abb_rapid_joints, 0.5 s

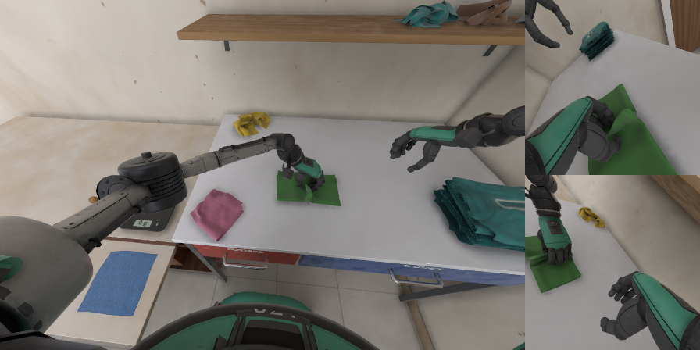R joints 114 82 -117 104 94 -45 -5, 500 -354 996, 1 0 -100, 90 43 1, 40, tips 15 20 124, 21 74 125, 4 74 125, -13 75 122, -27 77 109. L joints 67 8 -81 58 94 -52 -49, 503 -111 834, -1 -2 -100, -3 100 -2, 24, tips 15 -31 122, 21 -68 124, 4 -72 124, -12 -71 122, -28 -73 109. Torso joints 301. Base. Head 6 46. Camera 109 8 1353, 64 7 -76, 10 -99 -1
T_ROB_R: MoveAbsJ [113.8,81.9,-116.9,104.3,94.1,-44.8,-5.3], vmax, fine, tool0;
T_ROB_R: g_MoveTo 39.7;
T_ROB_R: Set_thumb [14.9,19.5,124.4];
T_ROB_R: Set_index [21.1,74.3,125.2];
T_ROB_R: Set_middle [3.7,74.3,125.3];
T_ROB_R: Set_ring [-12.6,74.6,121.5];
T_ROB_R: Set_little [-27.4,76.9,109.4];
T_ROB_L: MoveAbsJ [67.3,7.6,-81.5,58.5,93.7,-52.0,-49.3], vmax, fine, tool0;
T_ROB_L: g_MoveTo 23.8;
T_ROB_L: Set_thumb [15.4,-31.0,121.9];
T_ROB_L: Set_index [20.8,-67.5,123.7];
T_ROB_L: Set_middle [4.3,-71.9,123.8];
T_ROB_L: Set_ring [-12.3,-70.9,121.6];
T_ROB_L: Set_little [-27.7,-73.5,109.4];
Set_torso [301.1];
Set_base [0.0,0.0,0.0];
Set_head [5.8,45.8];

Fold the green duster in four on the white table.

T_ROB_R: MoveAbsJ [113.8,81.9,-116.9,104.2,94.2,-44.8,-5.3], vmax, fine, tool0;
T_ROB_R: g_MoveTo 39.9;
T_ROB_R: Set_thumb [15.0,19.4,124.4];
T_ROB_R: Set_index [21.0,74.3,125.2];
T_ROB_R: Set_little [-27.4,77.0,109.4];
T_ROB_L: MoveAbsJ [66.8,7.4,-81.2,58.0,94.0,-51.7,-50.1], vmax, fine, tool0;
T_ROB_L: g_MoveTo 1.8;
T_ROB_L: Set_thumb [16.2,-42.7,120.1];
T_ROB_L: Set_index [20.9,-58.0,123.3];
T_ROB_L: Set_middle [4.3,-62.3,123.1];
T_ROB_L: Set_ring [-12.4,-61.3,121.6];
T_ROB_L: Set_little [-27.8,-63.6,109.4];
Set_base [0.0,0.2,0.0];
